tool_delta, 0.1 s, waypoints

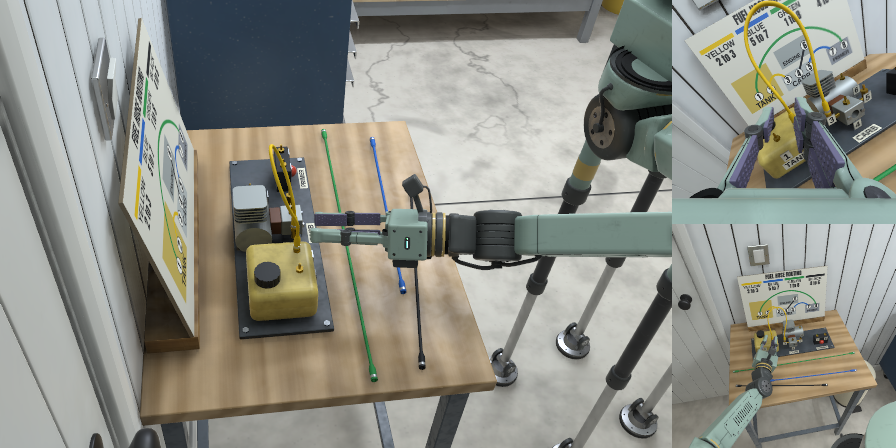R 23 724 712, -99 13 11, 16 45 88, 26. Base. Camera 845, 4 70 71, 100 -5 0

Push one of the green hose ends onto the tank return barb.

R474474481472481526500 B500500500
